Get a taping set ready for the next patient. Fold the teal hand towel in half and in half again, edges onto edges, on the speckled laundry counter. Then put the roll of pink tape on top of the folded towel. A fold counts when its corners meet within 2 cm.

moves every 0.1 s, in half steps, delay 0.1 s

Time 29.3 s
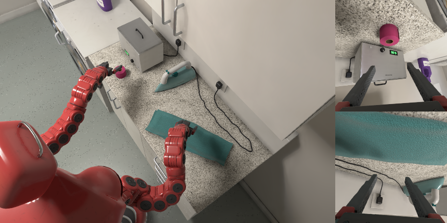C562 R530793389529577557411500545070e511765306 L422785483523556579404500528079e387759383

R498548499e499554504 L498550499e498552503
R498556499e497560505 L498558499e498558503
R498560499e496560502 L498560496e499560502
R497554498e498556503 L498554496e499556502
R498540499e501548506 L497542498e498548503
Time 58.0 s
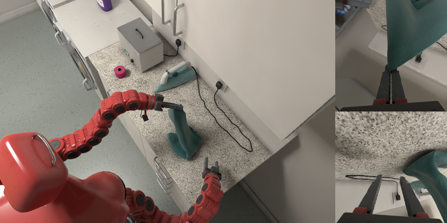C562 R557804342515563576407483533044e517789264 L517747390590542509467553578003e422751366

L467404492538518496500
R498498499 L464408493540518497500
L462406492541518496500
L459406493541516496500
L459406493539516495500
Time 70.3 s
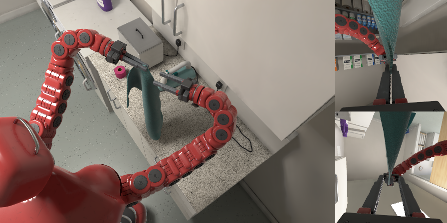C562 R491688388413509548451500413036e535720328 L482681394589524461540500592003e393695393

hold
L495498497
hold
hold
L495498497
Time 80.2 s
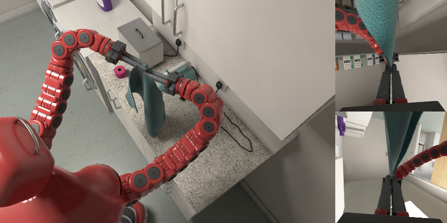C562 R479689395413509548452500412003e529723337 L482681394589524461540499591003e393695393

hold
hold
hold
hold
hold
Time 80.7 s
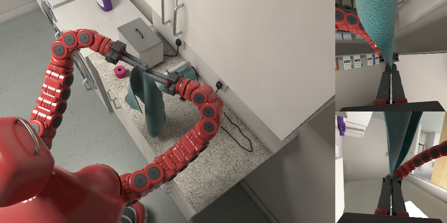C562 R479689395413509548452500412003e529723337 L482681394589524461540499591003e393695393

hold
hold
hold
hold
hold
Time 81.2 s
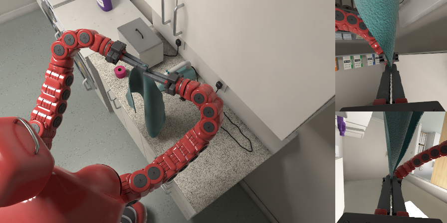C562 R479689395413509548452500412003e529723337 L482681394589524461540499591003e393695393

hold
hold
hold
hold
hold
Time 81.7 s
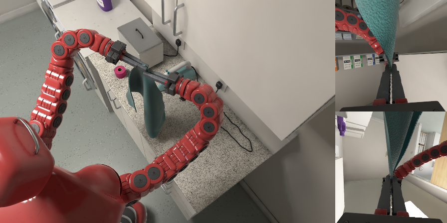C562 R479689395413509548452500412003e529723337 L482681394589524461540499591003e393695393

hold
hold
hold
hold
hold
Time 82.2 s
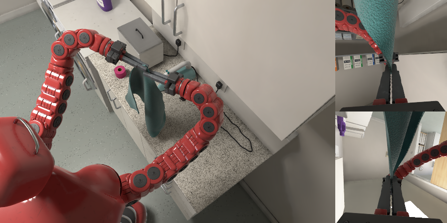C562 R479689395413509548452500412003e529723337 L482681394589524461540499591003e393695393

hold
hold
hold
hold
hold
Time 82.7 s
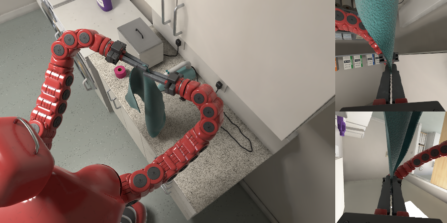C562 R479689395413509548452500412003e529723337 L482681394589524461540499591003e393695393

hold
hold
hold
hold
hold
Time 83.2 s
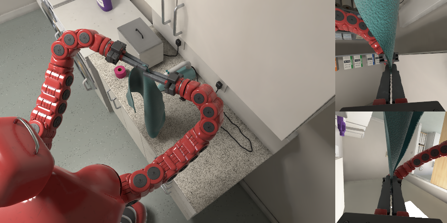C562 R479689395413509548452500412003e529723337 L482681394589524461540499591003e393695393

hold
hold
hold
hold
hold
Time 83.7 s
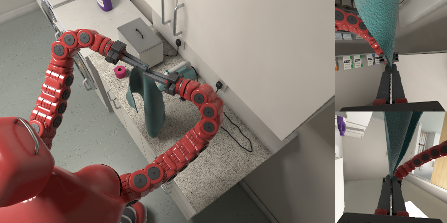C562 R479689395413509548452500412003e529723337 L482681394589524461540499591003e393695393

hold
hold
hold
hold
hold
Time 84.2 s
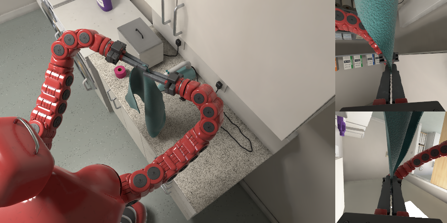C562 R479689395413509548452500412003e529723337 L482681394589524461540499591003e393695393

hold
hold
hold
hold
hold
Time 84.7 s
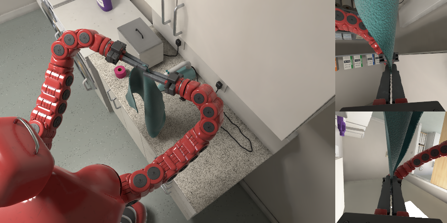C562 R479689395413509548452500412003e529723337 L482681394589524461540499591003e393695393

hold
hold
hold
L496498495500500500537
hold
hold
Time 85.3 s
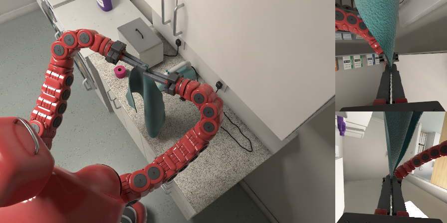C562 R479689395413509548452500412003e529723337 L482681394589524461540499592004e393696393

hold
hold
hold
hold
L484496502
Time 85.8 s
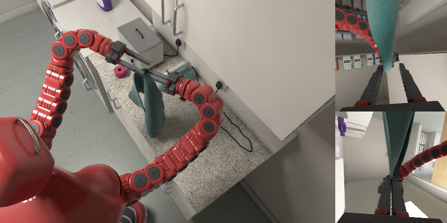C562 R479689395413509549451500413003e529723337 L482681394589524461540500591040e393696393

L466496511
R497496505500508500500 L450500522498494499500
R495496518500522500500 L443506529500486500500
R496494528502534501500 L443514532500480500500
R495494533502540501500 L447518530500476500500
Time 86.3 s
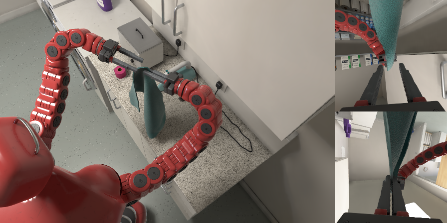C562 R479689398417509556444500417003e528724337 L473682398591524466535500594040e388699395

R500492533502542501500 L451526528500474500500
R500494533502544501500 L454532527500474500500
R498494532502544501500 L455538528500474500500
R496492531502546501500 L454540530500474500500
R497494529502544501500 L454546530498474499500
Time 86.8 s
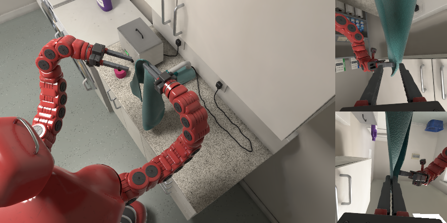C562 R479688406441508580420500440003e522728336 L463690405596524486514499599040e379713396

R497494529502544501500 L455550528500474500500
R497494527502544501500 L457558529500472500500
R498492525502546501500 L461560527500472500500
R499494523500546500500 L461562527500474500500
R499494523501544498500 L462566525499474502500
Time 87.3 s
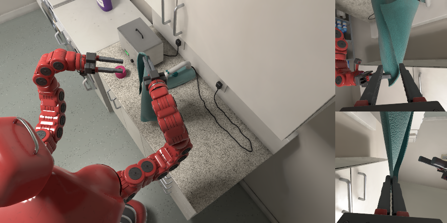C562 R479687413472507596404500472003e513728337 L453702413597523508491500600040e372729393

R497494522501544498500 L462570525499474502500
R498494521502546501500 L464572522500472500500
R498494518502546501500e446466503 L465574520500472500500
R499494516500546500500e446456488 L468576515500474500500
R500494514500546500500e436462496 L470578514500474500500
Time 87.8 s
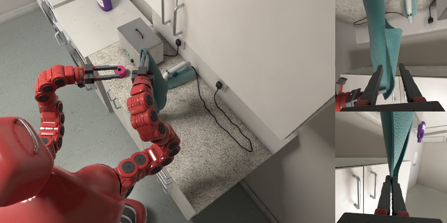C562 R479686418507506600400500507003e501723340 L445719418593523530470500595040e365746387

R497492512501546498500e416476519 L472580510500474500500
R500492512501546498500e402492541 L473582509499472502500
R498492511501546498500e387508555 L477582506500472500500
R499494509502546501500e373520562 L478584500500472500500
R497492508502546501500e353536571 L481586497500474500500
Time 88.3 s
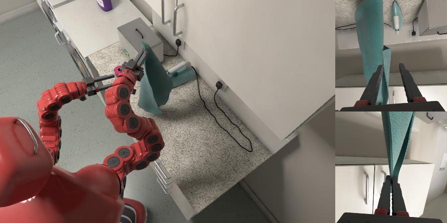C562 R479685422541505591409500541003e483718345 L439739421584524549449500586040e360763376

R498494506500546500500e331542576 L484582492500474500500
R499498504500548500500 L486586488499474502500
R501502503500548500500 L491584485500474500500
R501502498499550497500 L495586485500476500500
R501506498498550496500e317514535 L504586483502476497500
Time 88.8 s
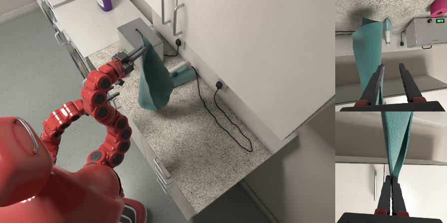C562 R480683424569505572428497569003e447725360 L436759419571524566432500573040e357778360

R498508499496548495500e336498536 L509586479503476495500e528574420
R492506502496540495500e377490531 L513570477505480496500e556582415
R489500502498528496500 L509548479504484498500e587576411
R492498502498518496500 L505530482503486499500e598560413
R497498501499512497500 L500530481499486502500e585540422
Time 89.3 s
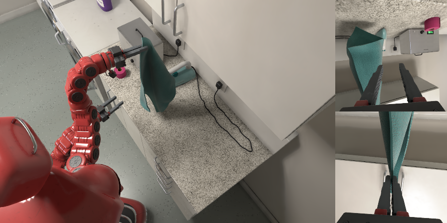C562 R479684424588505547453499588003e415723367 L437775415561520577421501562040e366795342

R498496499498512499500 L500526481501486503500e554524440
R500498500500512500500 L500526481499488502500e530516455
R499498497500514500500 L502524479500488500500
R499498497500520500500 L505528467500484500500e537516436
R501498496498528499500 L506534451499480502500e555514405
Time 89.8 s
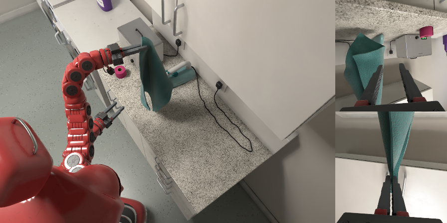C562 R479684425592504538462500593003e409720369 L437782411552520583416500554040e379801327

R501496496500534500500 L507546435496478502500e560510384
R500494493500538500500 L507554423495476504500e547504378
R498490492501534498500 L509550427495480504500e532502397
R498488492502522497500 L507528452
R500492493501510498500 L503510481500494500500
